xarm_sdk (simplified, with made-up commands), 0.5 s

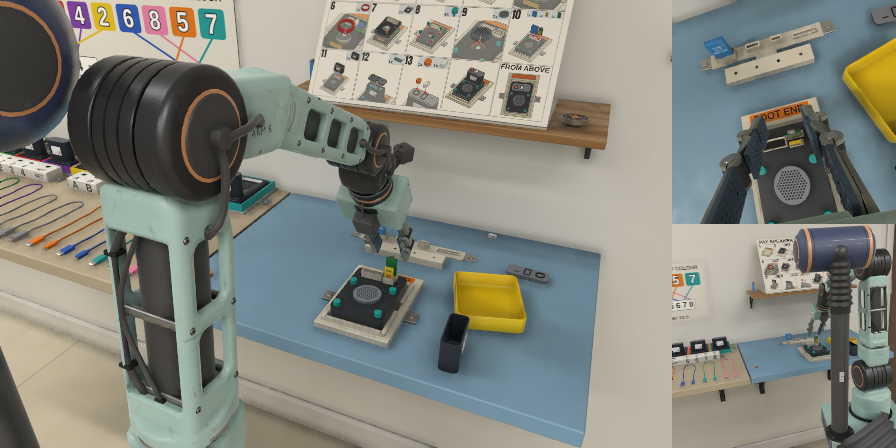R 527 122 104, 54 15 -83, 24 -97 -2, 42. Base. Camera -148 -317 578, 68 56 -48, 63 -77 -1
arm.set_servo_cartesian([527.0, 121.9, 103.6, -178.7, -33.9, 13.2])
arm.set_gripper_position(258)
base.move(0.0, 0.0, 0.0)

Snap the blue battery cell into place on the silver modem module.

arm.set_servo_cartesian([596.2, 200.3, 112.8, -179.2, -33.5, 13.4])
base.move(0.0, -0.1, 0.0)
